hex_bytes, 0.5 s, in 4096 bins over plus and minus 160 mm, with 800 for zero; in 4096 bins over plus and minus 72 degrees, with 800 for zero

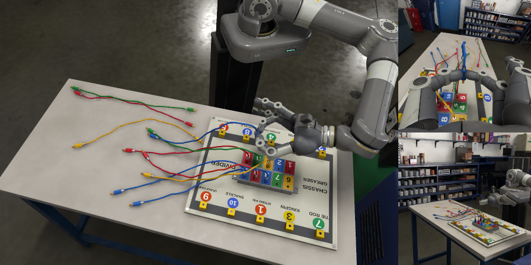R 168 721 490, -92 29 26, 24 -8 97, 4, tips 0 -16 158, 30 95 176, 0 11 161, -30 95 176. Base. Camera 919, 0 83 56, 100 0 0

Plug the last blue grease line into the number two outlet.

49676050B800800800FFF800800800800800800800800800800800800800800800
